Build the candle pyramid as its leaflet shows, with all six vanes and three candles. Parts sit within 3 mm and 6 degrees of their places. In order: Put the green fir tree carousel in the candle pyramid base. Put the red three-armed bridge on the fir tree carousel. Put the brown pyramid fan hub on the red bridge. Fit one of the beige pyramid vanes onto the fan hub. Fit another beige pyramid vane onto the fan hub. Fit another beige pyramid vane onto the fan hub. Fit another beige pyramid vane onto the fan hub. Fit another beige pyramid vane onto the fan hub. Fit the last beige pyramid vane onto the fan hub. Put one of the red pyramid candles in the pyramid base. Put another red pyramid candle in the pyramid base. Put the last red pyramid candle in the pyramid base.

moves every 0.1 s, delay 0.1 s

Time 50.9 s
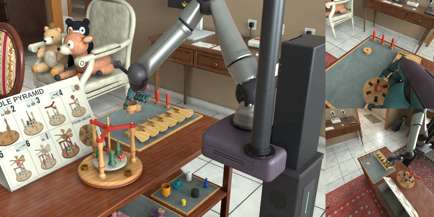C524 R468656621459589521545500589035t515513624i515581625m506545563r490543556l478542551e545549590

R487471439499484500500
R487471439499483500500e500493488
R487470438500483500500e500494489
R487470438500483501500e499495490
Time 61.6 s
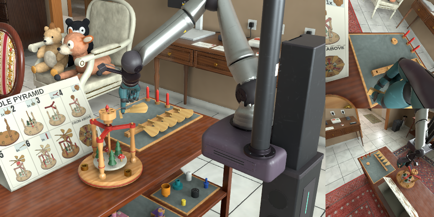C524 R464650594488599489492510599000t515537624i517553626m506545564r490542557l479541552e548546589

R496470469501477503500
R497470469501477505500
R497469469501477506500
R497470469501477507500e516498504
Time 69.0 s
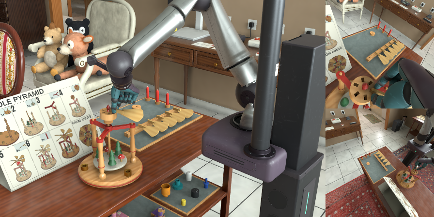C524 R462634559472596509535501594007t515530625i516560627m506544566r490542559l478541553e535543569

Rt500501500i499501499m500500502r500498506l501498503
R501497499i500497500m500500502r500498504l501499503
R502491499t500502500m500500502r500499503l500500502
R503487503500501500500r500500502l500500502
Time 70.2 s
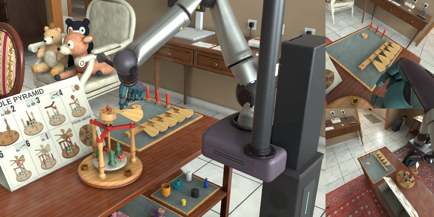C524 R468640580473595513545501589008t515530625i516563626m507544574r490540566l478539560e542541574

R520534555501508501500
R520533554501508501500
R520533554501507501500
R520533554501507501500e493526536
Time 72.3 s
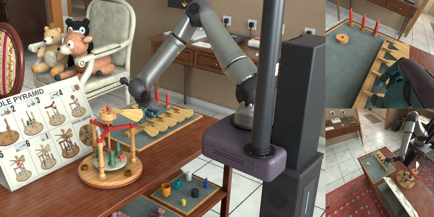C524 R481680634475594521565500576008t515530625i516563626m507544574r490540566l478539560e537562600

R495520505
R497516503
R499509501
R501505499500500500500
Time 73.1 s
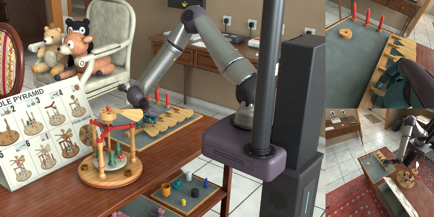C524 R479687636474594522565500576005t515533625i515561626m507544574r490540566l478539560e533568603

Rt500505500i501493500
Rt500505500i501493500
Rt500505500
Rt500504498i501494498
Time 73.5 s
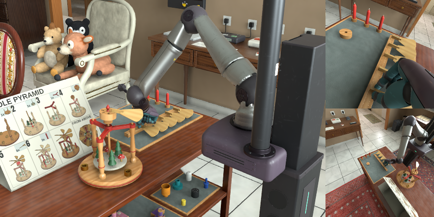C524 R479687636474594522565500576000t515537625i516555626m507544574r490540566l478539560e533568603

Rt501508497i502490497m500500497r500500497l501500498
hold
Ri501491497m500500497r500500497l501500497
Rm500500497r500500497
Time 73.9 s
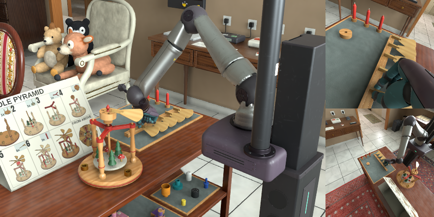C524 R479687636474594522565500576000t515537625i517554626m507544572r490540564l479539558e533568603

Rm500500497r500500497l500500498
Rm500500497r500500497l500500498
hold
Rm500500497r500501497l500501498
R501497499
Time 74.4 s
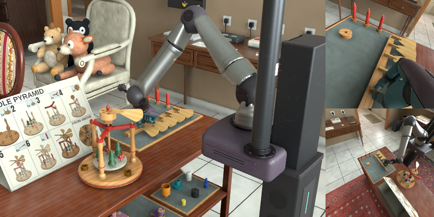C524 R479687636474594522565500576000t515537625i516554626m507544568r490540560l479539554e533568603

R501491499
R501482497500499500500m500501498r500501499l500501499
R500475493499496500500
R497471486497491499500
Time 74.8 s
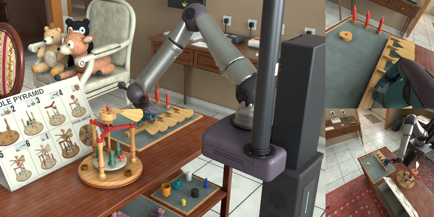C524 R479683635474594522564500577000t515537625i516554626m507545565r490541558l478541553e534566602

R495469477495485497500
R493470470493481496500
R491470466493479495500
R491471465493478495500
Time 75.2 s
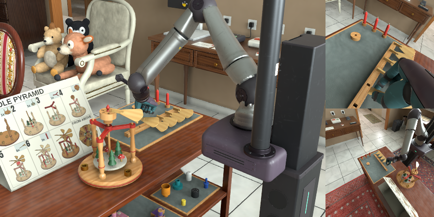C524 R476673627475596512550503586000t515537625i516554626m507545564r490542558l478541552e540558598

R490471465494478495500
R491471465494478495500
R490470464495478495500
R490470463496477496500
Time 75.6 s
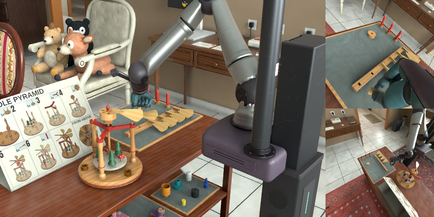C524 R473663615480598499527507596000t515537625i516554626m507545564r490542558l478541552e546550593

R490469462498477497500
R490469461499476498500e508495497
R490469460500476499500
R490469461500476501500
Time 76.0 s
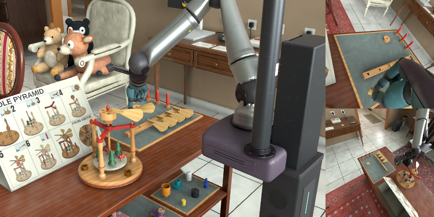C524 R470652602485599492500508600000t515537625i516554626m507545564r490542558l478541552e551544587

R491469461501477502500
R491469462501477504500
R492469462502477506500
R492470463502477507500
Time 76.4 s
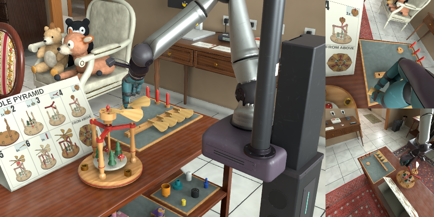C524 R466642588486598489472507596000t515537625i516554626m507545564r490542558l478541552e558539581

R493470463502478508500
R493470463501478508500
R493470464500478509500
R494473467500480508500
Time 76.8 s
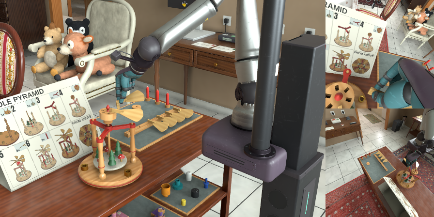C524 R463632576480597487448501585000t515537625i516554626m507545564r490542558l478541552e565534574

R495479472499483507500
R497490480499488506500
R499501488499492504500
R501506494
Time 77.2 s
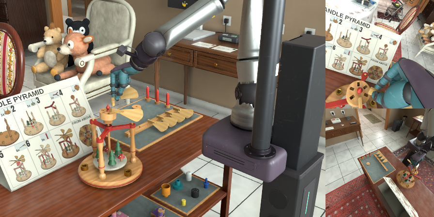C524 R460627567476595482433497574000t515537625i516554626m507545564r490542558l478541552e571532570

R502505497
R503502499
hold
hold
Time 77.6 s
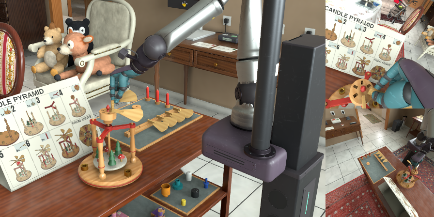C524 R460629566476595481431497573000t515537625i516554626m507545564r490542558l478541552e570532570

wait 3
R503497500
R503496500
hold
hold
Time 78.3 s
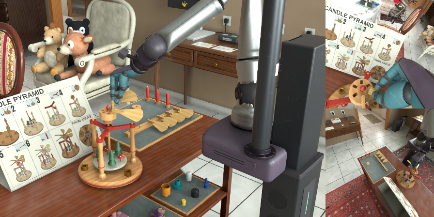C524 R460628566476595481431497573000t515537625i516554626m507545564r490542558l478541552e570532570

hold
R502498499500501501500
R502498499500502502500
R503499499500503502500
R503499499499503502500
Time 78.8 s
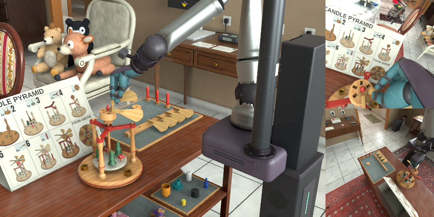C524 R460628566475595482432496574000t515537625i516554626m507545564r490542558l478541552e570532570

R503500500
R502501500
R502501500
R502502499
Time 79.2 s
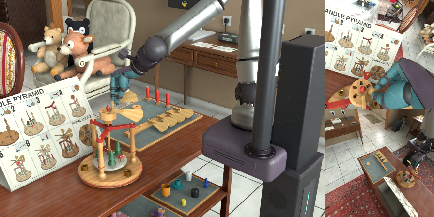C524 R460629566473595482434496575000t515537625i516554626m507545564r490542558l478541552e569532569

R503502499
R503502499
hold
hold
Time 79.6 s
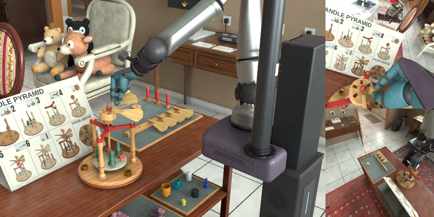C524 R460630566473595482434496575000t515537625i516554626m507545564r490542558l478541552e569532569

R502499500
hold
hold
hold
R502502499
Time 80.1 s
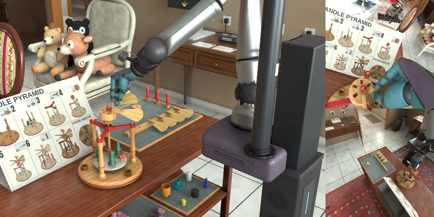C524 R460631566473595482434496575000t515537625i516554626m507545564r490542558l478541552e568532570

R502506499499500500500
R502509499498502499500
R502509499498505499500
R503505497498511500500
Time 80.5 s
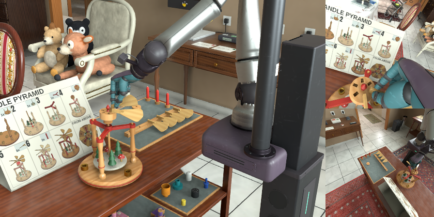C524 R460633566474595481435497576000t515537625i516554626m507545564r490542558l478541552e567533571

R505502495499516500500
R506499493500520500500
R506499493500522500500
R505499493500523500500
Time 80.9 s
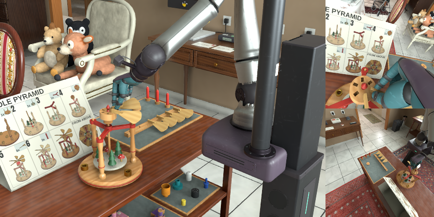C524 R461634565471595485450498587000t515537625i516554626m507545564r490542558l478541552e563533570

R505499493500523500500
R504499492500523500500
R504500492500523500500
R503500492500523500500
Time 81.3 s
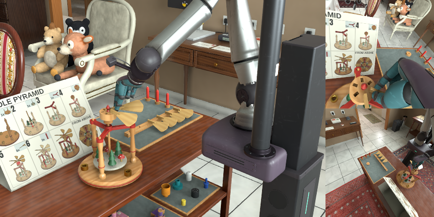C524 R462634563468595494476498597000t515537625i516554626m507545564r490542558l478541552e556534569

R503500492500523500500
R502500492500522500500
R502500492500522500500
R501500492500523500500
